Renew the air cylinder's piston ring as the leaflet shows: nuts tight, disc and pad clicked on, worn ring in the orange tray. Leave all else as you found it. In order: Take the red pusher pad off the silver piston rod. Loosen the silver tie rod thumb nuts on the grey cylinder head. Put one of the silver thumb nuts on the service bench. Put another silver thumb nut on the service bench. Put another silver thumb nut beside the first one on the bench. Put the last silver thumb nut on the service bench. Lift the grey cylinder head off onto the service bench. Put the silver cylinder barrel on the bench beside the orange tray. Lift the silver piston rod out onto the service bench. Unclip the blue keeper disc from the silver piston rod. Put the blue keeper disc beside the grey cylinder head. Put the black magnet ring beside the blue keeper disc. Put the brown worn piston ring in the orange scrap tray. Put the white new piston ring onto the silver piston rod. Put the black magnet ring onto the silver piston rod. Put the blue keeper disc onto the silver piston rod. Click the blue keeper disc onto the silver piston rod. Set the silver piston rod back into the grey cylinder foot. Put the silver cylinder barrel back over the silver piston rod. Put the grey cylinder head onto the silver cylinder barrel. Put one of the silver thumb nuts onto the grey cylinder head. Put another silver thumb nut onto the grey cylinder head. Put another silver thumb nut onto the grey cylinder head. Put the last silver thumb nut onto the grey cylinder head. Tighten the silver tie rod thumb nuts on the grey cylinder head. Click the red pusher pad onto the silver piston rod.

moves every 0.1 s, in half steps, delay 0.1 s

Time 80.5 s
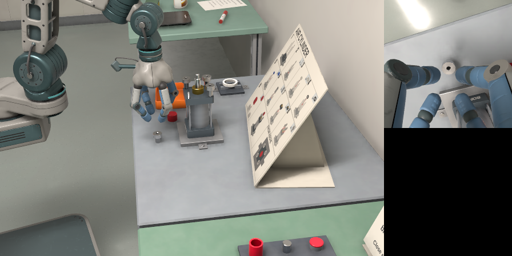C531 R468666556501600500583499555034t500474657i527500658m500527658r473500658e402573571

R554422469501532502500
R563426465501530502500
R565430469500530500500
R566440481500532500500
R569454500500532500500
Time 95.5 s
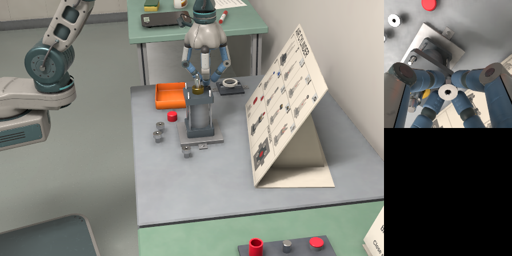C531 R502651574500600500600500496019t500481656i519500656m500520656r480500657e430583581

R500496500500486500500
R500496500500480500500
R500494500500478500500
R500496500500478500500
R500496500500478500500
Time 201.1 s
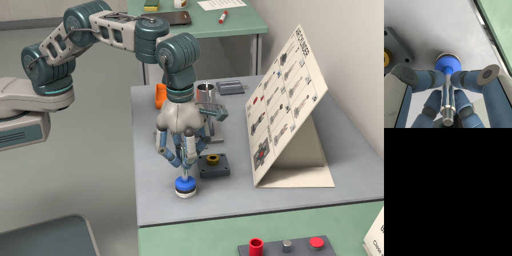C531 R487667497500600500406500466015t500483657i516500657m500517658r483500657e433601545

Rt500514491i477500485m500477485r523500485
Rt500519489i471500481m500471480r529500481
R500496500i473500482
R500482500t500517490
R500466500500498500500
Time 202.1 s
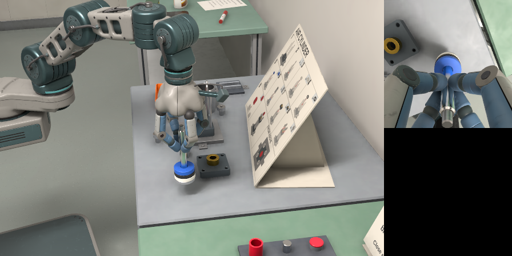C531 R487655498500600500411500455009t500486655i514500656m500514656r485500656e434600547

R485438561500464500500e473442540
R481440562501464502500e465442537
R484440568501464502500e466450536
R486442567500464500500e470458539
R487448569502464499500e475468541
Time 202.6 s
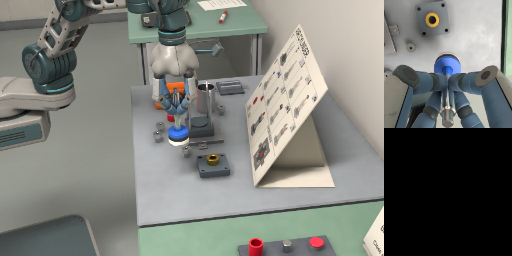C531 R484639514500600500431500428009t500486655i514500656m500514656r485500656e427587557

R493452572503464501500e482476542
R500456573501464502500e488484539
R504462573501464502500
R510470575500464500500
R517476576500464500500
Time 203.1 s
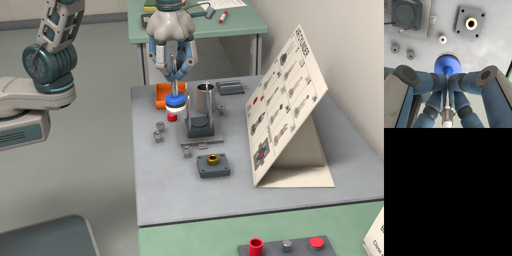C531 R483628533500600500458500409009t500486655i514500656m500514656r485500656e422581568

R525482579500464500500
R531490578501464502500
R537498577501464502500
R539502577500464500500
R535504572502466499500
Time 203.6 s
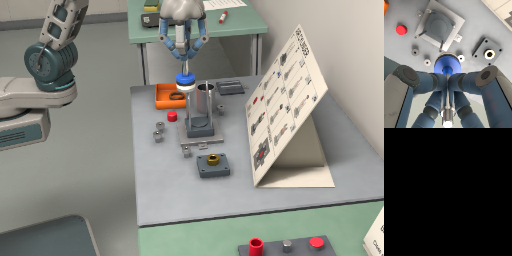C531 R490624553500600500491500400009t500486655i514500656m500514656r485500656e425581576

R523506553502472499500
R516508532500482500500
R507504514500490500500
R503500505
hold
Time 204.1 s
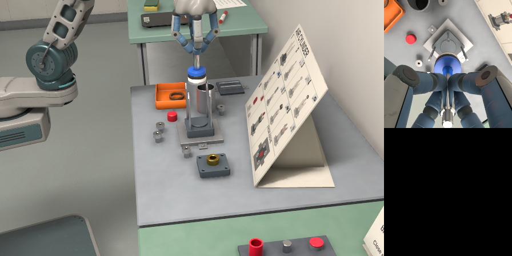C531 R496626566500600500512500401009t500486655i514500656m500514656r485500656e429583581

hold
hold
R498514501
R500534500
R500556500
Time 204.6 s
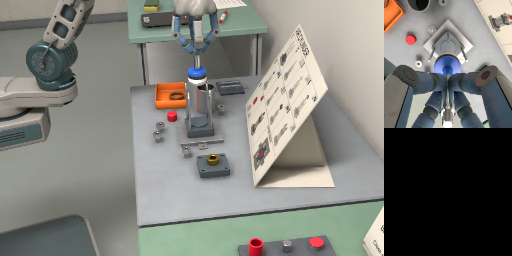C531 R496627566500600500513500401009t500486655i514500656m500514656r485500656e429582581

R500572500
R500580500t500516491
R500578500
R500566500
R500548500
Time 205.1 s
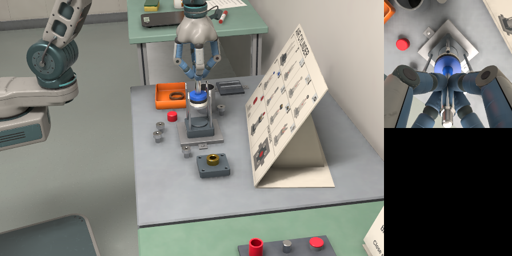C531 R496646566499600500513500401009t500486655i514500656m500514656r485500656e426581583

R500534500
R498526501
R497516499
R500510500t500512493i480500487m499478486r522500487
R500506500t500504498i493500496m500492496r508500496
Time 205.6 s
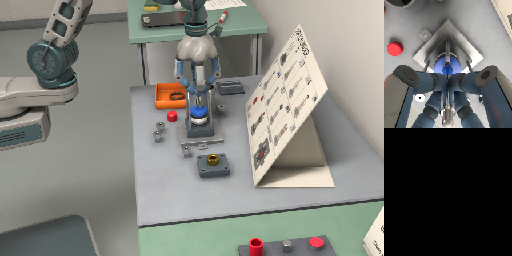C531 R496656566500600500513500401009t500486655i514500656m500514656r485500656e427581583

R500502500t500499500i501500500m500501500r499500500
Rt500497500i503500500m500503500r497500500
Rt500495500i505500500m500505500r495500500
Rt500491500i510500500m500510500r491500500
Rt500491501i510500501m500509501r492500501
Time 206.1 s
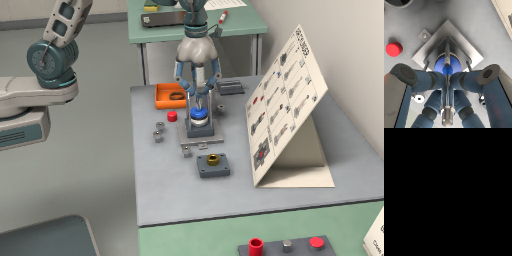C531 R496657566500600500513500401016t500482656i517500656m500517656r482500656e427582583

Ri507500501
R500490500500496500500t500496501i505500501m500504501r496500501
R500472500500488500500t500498501r497500501
R500450500500478500500t500496501i505500501m500505501r495500501
R500432500500468500500m500504500
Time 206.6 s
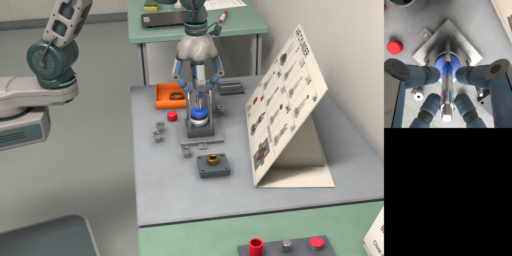C531 R496655565500600500516500401035t500473657i527500657m500527657r473500657e427581583

R501434511500464500500t500494500i506500500m500506500r494500500
R503454530500462500500
R507480552500460500500t500494500i506500500m500506500r494500500
R510504571500460500500
R512516579500462500500t500494500i506500500m500506500r494500500
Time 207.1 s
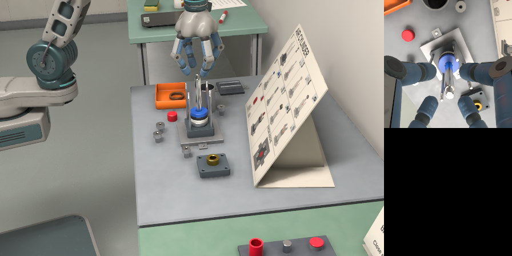C531 R497641571500600500547500412048t500466657i534500657m500533658r467500657e426581584

R511520583500462500500t500496500
R513520582500462500500t500494500i506500500m500506500r494500500
R512520581500462500500
R511526573500462500500t500495500i505500500m500506500r495500500
R508536558500462500500m500504500
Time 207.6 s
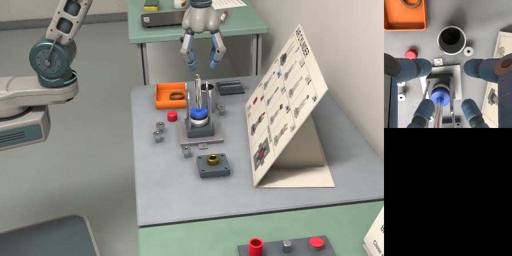C531 R500646593500600500575500434064t500458657i541500657m500541658r459500658e428582594

R506552539500462500500t500497500i504500500m500504500r496500500
R504568518500462500500
R501568502502468499500m500502500
R499556498502476499500t500499500
R500534500500484500500r499500500
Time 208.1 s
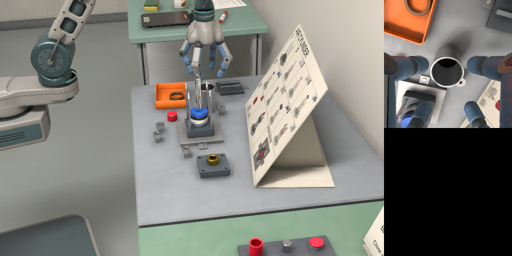C531 R502661602500600500593500463072t500454657i546500657m500546658r454500658e431584597

hold
R500502500
hold
hold
R498516501
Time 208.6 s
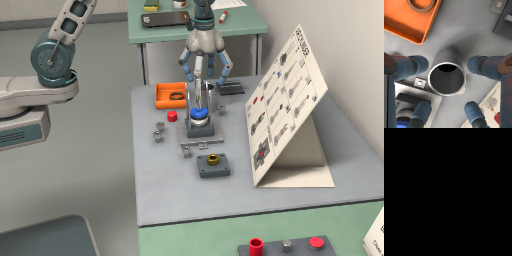C531 R502665602500600500595500469073t500454657i546500657m500546658r454500658e432584597

R497532499
R497538499
R500536500t500501500i499500500m500499500r501500500
R500526500t500505499i493500499m500493499r507500499
R500518500t500505500i495500500m500495500r505500500
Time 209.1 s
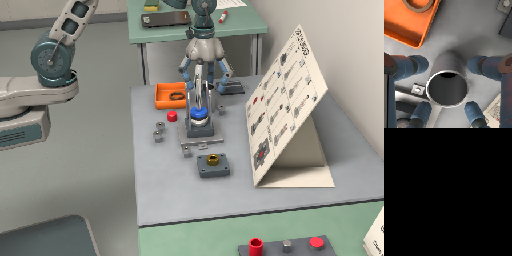C531 R502672602499600500595500469073t500454657i546500657m500546658r454500658e433585597

R499510498t500512500i488500500m500488500r512500500
Rt500502499i497500499m500496499r504500499
Rt500507498i488500497m500488497r512500497
R500500500t500501500i499500500m500498500r502500500
Rt500507499i491500498m500491498r509500498
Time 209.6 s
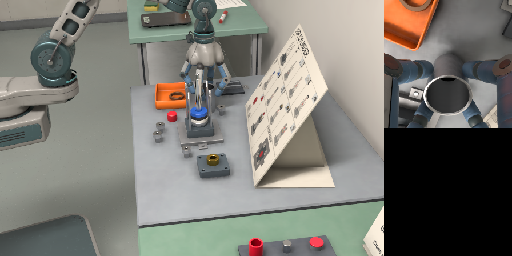C531 R502675601500600500595500469055t500462656i537500657m500537657r463500657e434586597

Rt500511498i483500495m500483495r517500495
Rt500514496i478500492m500478492r522500492
R500488500
R500466500502498499500t500513495
R500436500502494499500
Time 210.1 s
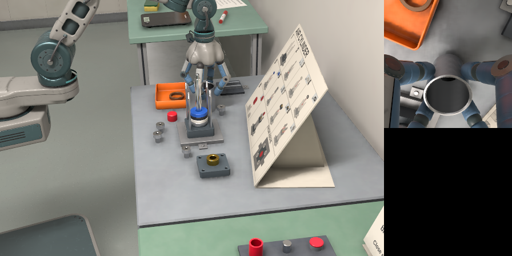C531 R502673601500600500595500470051t500465657i535500657m500535657r465500657e434585597

R499410498500488500500
R497398495500484500500
R498396486500482500500
R495402467500480500500
R493410448498480501500
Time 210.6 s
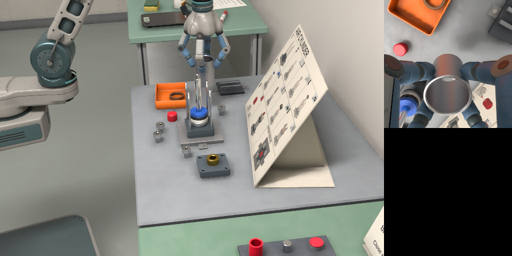C531 R501649599501600501598499482051t500465656i535500657m500535657r465500657e429582595

R490420429498480501500
R490428420500482500500
R489436414500482500500
R487442413501482502500
R488450415500482500500
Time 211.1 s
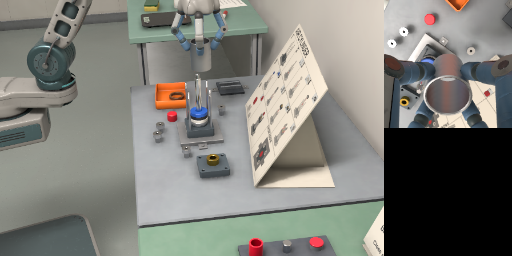C531 R498629580501600500600499500051t500465656i535500657m500535657r465500657e428581586

R488462426498484501500
R492486451498488501500
R497516475500490500500
R500548491500494500500
R501576497
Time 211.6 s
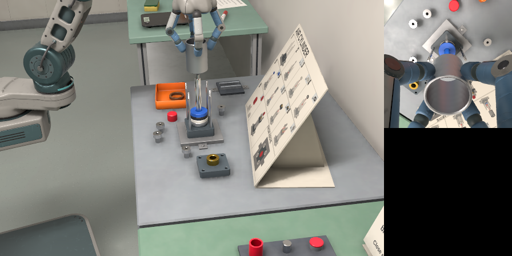C531 R496626566501600501599499512051t500465656i535500657m500535657r465500657e428582578

R500594500
R499600503
R498588501
R500566500
R500540500
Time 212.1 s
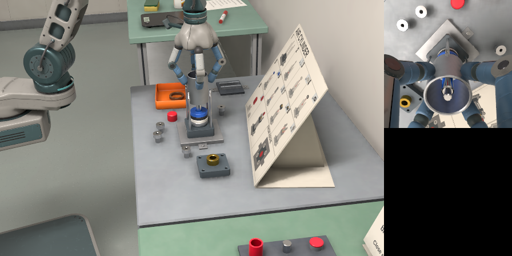C531 R496650566500600500599500513051t500465656i535500657m500535657r465500657e425580578

hold
hold
R500498500i480501492r521501492
Ri480501492r521501492
Ri480501492r521501492
R500504500i480501492r521501492
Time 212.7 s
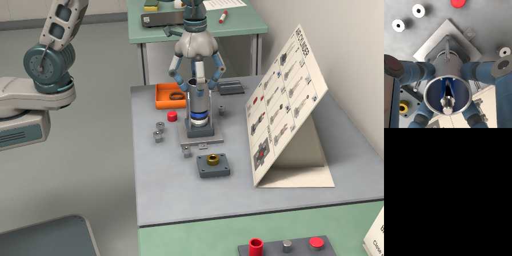C531 R496653566500600500599500512051t500465656i535500657m500535657r465500657e425580578

R502510499i480501492r521501492
R502516499i480501492r521501492
R500520500i480502492r521502492
R498524501i480502492r521502492
R500528500i480502492r521502492
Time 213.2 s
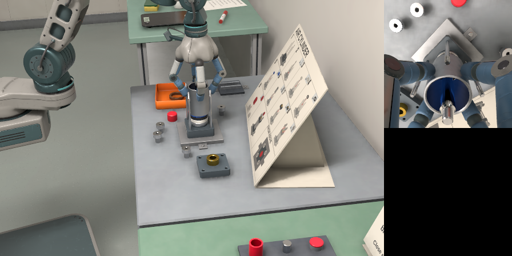C531 R496657566500600500599500512051t500465656i535500657m500535657r465500657e426581578

R500530500i480502492r521502492
R500528500i480502492r521502492
R500520500i480502492r521502492
R498514501i480502492r521502492
R500512500i480502492r521502492
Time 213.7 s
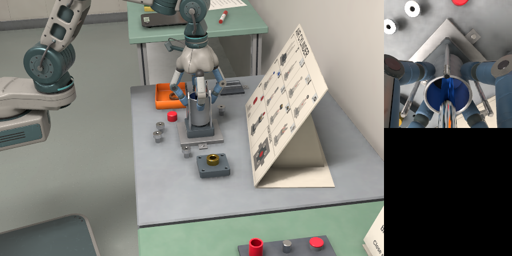C531 R496664566500600500599500512051t500465656i535500657m500535657r465500657e427582578

R500510500t500509497i484501494m500484494r516501494
R500508500t500503499i495501498m500495498r505501498
R500504500t500499500i501500500m500501500r499500500
Rt500497500i503500500m500503500r497500500
Rt500495500i505500500m500505500r495500500
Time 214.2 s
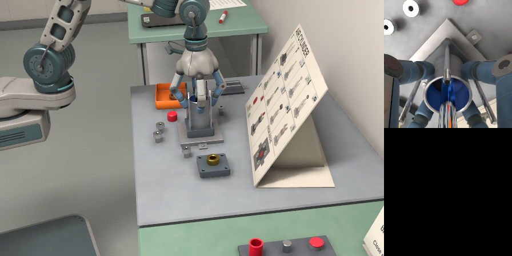C531 R496666566500600500599500512053t500463657i536500657m500536657r464500657e428582578

Rt500490500i510500500m500511500r489500500
Rm500509500r491500500
Rt500495500
Rt500499500r498500500
R500486500t500500501
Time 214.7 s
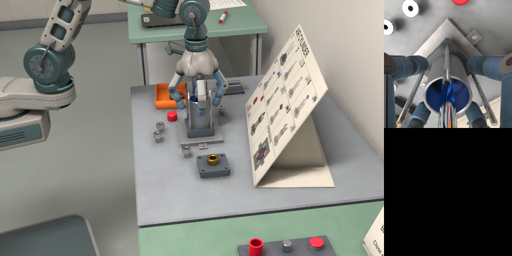C531 R496667566500600500599500512073t500453657i546500657m500546657r454500657e428582578

R500462500
R498434501m500501500r499500500
R500408500t500499500
R505398493t500498500i502500500m500502500r498500500
R515402481
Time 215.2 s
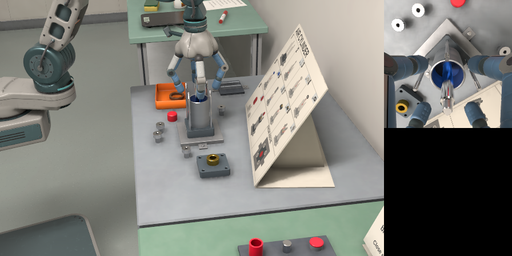C531 R496651566501600500599499513075t500453658i547500657m500547657r453500657e425580578

R529428464t500497500i503500500m500503500r497500500
R543462446
R551488435t500497500i503500500m500504500r496500500
R548516424
R538540413500502500500t500497500i504500500m500503500r497500500
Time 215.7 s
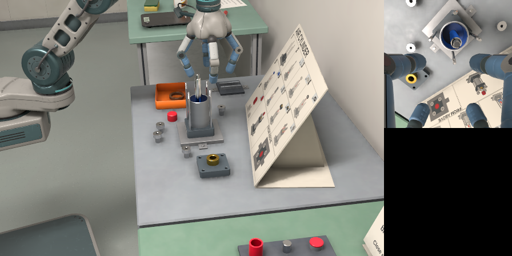C531 R506638553500600500599500513082t500449657i550500657m500550657r450500657e436589572

R521562410
R504574416t500497500m500503500r497500500
R488582426
R483588433t500498500i502500500m500503500r497500500
R481592438
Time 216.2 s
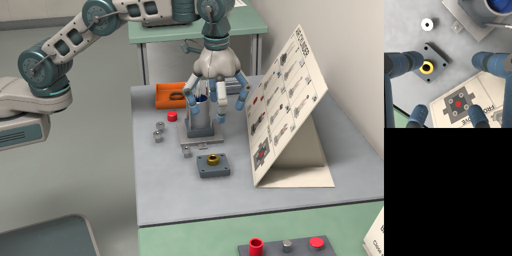C531 R508656532500600500599500512089t500446657i553500657m500554657r446500657e442599560

R480590445
R486576462
R493558481
R497532493
hold
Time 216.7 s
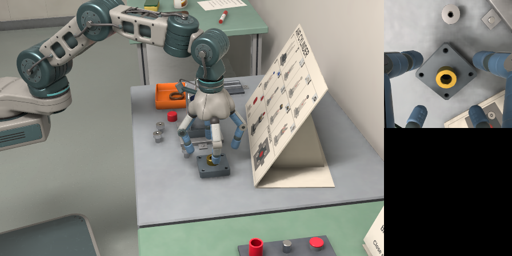C531 R504675522500600501599500512091t500445657i555500657m500555657r445500657e440600553

hold
hold
R500500500
R501510497
R501526497500498500500
R501540497i501500501
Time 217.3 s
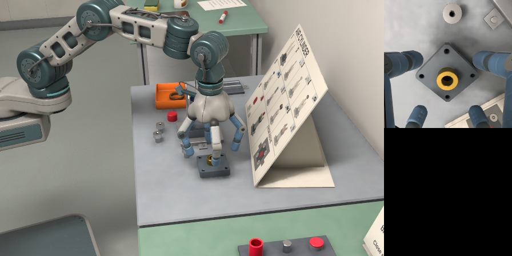C531 R504676521500600500599500512091t500445657i555500657m500555657r445500657e440600553

R501546497500498500500
R500540500t500502500i497500500m500497500r503500500
R500528500t500507499i488500499m500489499r511500499
R500516500t500509500i491500500m500491500r509500500
R500506500t500503500i496500500m500496500r504500500
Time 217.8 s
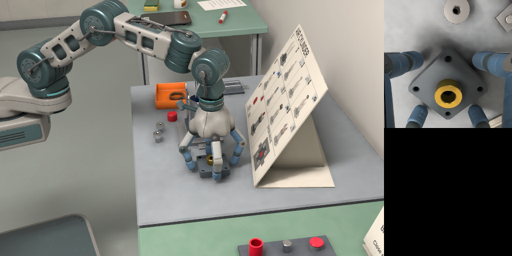C531 R504686521500600500599500513086t500447657i552500657m500553657r447500657e442603552

R500502500t500511498i485500497m500485497r515500497
Rt500518495i473500492m500473492r527500492
Rt500522493i467500488m500467489r532500489
hold
Rt500519494
R500496500
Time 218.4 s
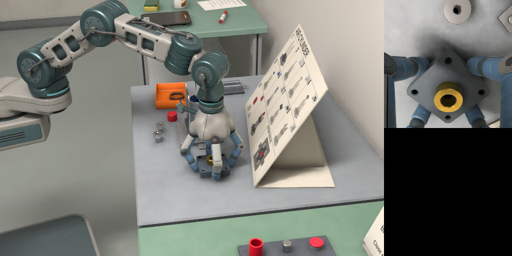C531 R504687521500600500599500513069t500456656i545500657m500544656r456500656e442603552

R500480500
R498460501
R495442507
R490432511
R482422522
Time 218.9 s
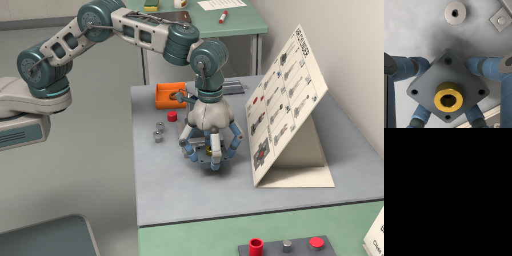C531 R504679522500600500599500513069t500456656i545500657m500544656r456500656e440600553

R475414535
R469412542
R465412542
R465414542
R467414547
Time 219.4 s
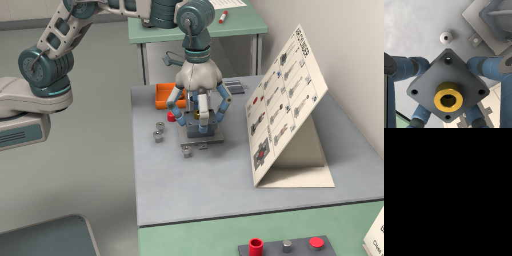C531 R496657531501600500599499513069t500456656i545500657m500544656r456500656e431588560

R473418555
R479424561
R489438574
R501454584
R515476591
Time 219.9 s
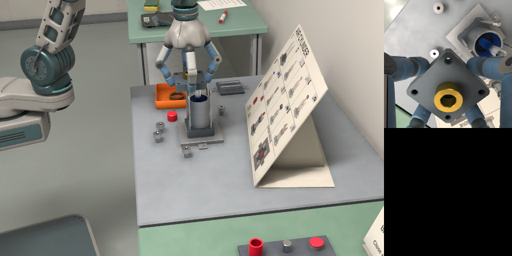C531 R491638547501600500599499513069t500456656i545500657m500544656r456500656e423581570

R523494589
R521506570
R514510547
R506508522500500500500
hold
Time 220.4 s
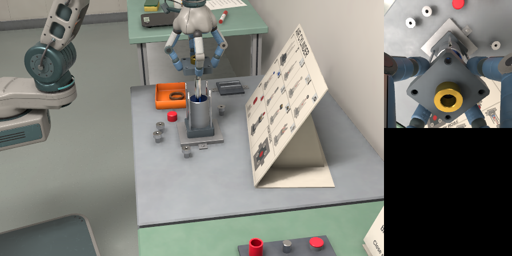C531 R496637565500600500599500513069t500456656i545500657m500544656r456500656e425580579

hold
hold
R500504500
R500512500500502500500
R498518501
R499522503
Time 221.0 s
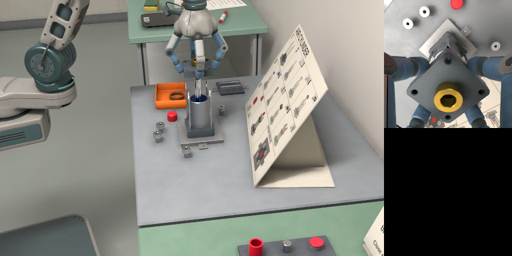C531 R496640565500600500599500512069t500456656i545500657m500544656r456500656e426581580

R499522503
R498524501
R500524500
R500524500
R500524500
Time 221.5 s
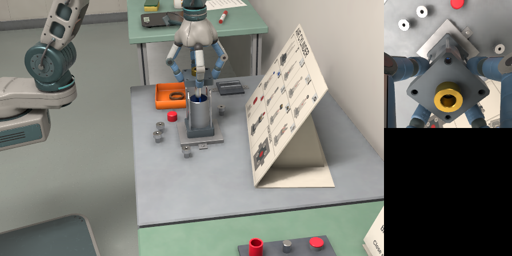C531 R496647566500600500599500512069t500456656i545500657m500544656r456500656e425580580

R500524500
R498528501
R498530501
R501528502
R501524502
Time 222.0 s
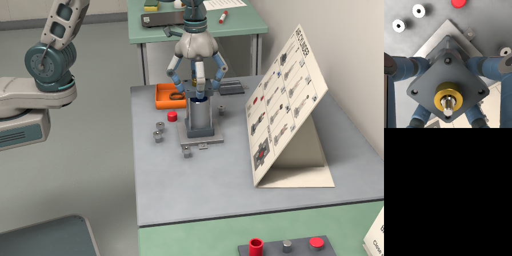C531 R496655566500600500599500512069t500456656i545500657m500544657r456500656e426581580

R498520501
R501518502t500514497i476501493m500476493r524501493
R501510502t500505499i492500498m500492498r508500498
Rt500499500i501500500m500501500r499500500
R500500500t500497500i503500500m500503500r497500500
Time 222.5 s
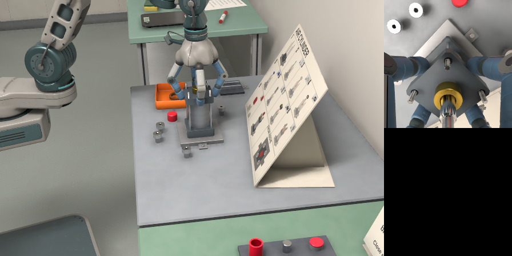C531 R496659566500600500599500512071t500455656i545500657m500545657r455500657e427581580

Rt500495500i505500500m500505500r495500500
Rt500491500i509500500m500510500r490500500
Rt500492501m500509501
Rt500495501i506500501m500506501r494500501
hold
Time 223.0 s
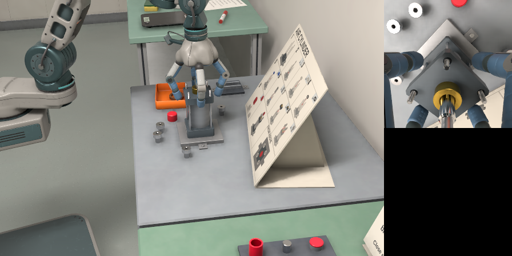C531 R496659566500600500599500512090t500445657i554500657m500554657r446500657e426581580

R499488498
R499466498
R500452500500498500500t500502500i496500500m500496500r504500500
R503450505500494500500t500507500i489500499m500489499r511500499
R511456517500490500500t500505500i495500500m500495500r505500500
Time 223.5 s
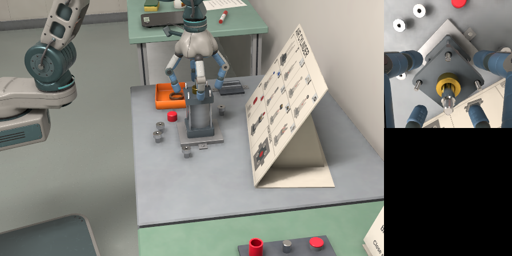C531 R496652566500600500599500513090t500445657i554500658m500554658r446500658e426581580

R522464536500486500500t500507499i490500498m500490498r510500498
R533470555500482500500t500504500i497500500m500498500r502500500
R538474564500482500500t500507499i489500498m500489498r511500498
R537480562500482500500t500503501i497500501m500497501r503500501
R535490559500480500500t500503500i496500500m500496500r504500500
